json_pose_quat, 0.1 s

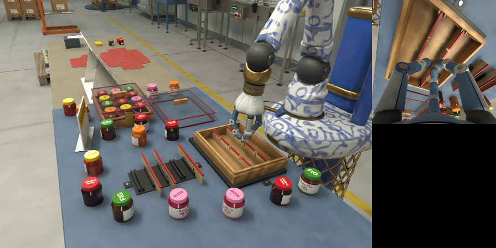R 406 91 90, 6 -1 -100, 100 0 6, 10, tips 0 -16 146, 10 6 146, -10 6 146. Base. Camera 890 666 545, -38 -78 -49, -90 43 2
{"arm": {"position": [0.406, 0.091, 0.090], "rotation": [0.025, 0.706, 0.708, 0.015], "gripper": 0.010, "thumb": [0.000, -0.016, 0.146], "index": [0.010, 0.006, 0.146], "middle": [-0.010, 0.006, 0.146]}, "base": [0.000, 0.000, 0.000]}

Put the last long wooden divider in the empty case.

{"arm": {"position": [0.466, 0.081, 0.100], "rotation": [0.017, 0.708, 0.706, 0.010], "gripper": 0.022, "thumb": [0.000, -0.020, 0.146], "index": [0.016, 0.009, 0.146], "middle": [-0.016, 0.009, 0.146]}}
